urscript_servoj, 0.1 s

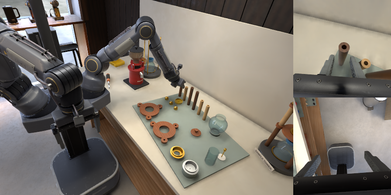R joints -33 38 -14 75 -11 76 25, 511 -57 318, 0 0 -100, 0 -100 0, 110. L joints 37 38 -28 97 -96 23 134, 263 716 111, -12 68 -72, 99 17 0, 38. Torso joints 579. Base. Camera 946 -127 781, -63 50 -60, 60 80 4
servoj([-0.5768, 0.6645, -0.2390, 1.3068, -0.1838, 1.3205, 0.4351]) # right
rq_move(0) # right
servoj([0.6520, 0.6563, -0.4936, 1.6969, -1.6683, 0.4017, 2.3350]) # left
rq_move(166) # left
set_torso([0.579])
set_base([0.000, 0.000, 0.0000])

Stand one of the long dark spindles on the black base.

servoj([-0.5762, 0.6631, -0.2392, 1.3086, -0.1839, 1.3198, 0.4343]) # right
servoj([0.6877, 0.7034, -0.4955, 1.6489, -1.6945, 0.3720, 2.3626]) # left
set_base([0.000, 0.000, 0.0001])
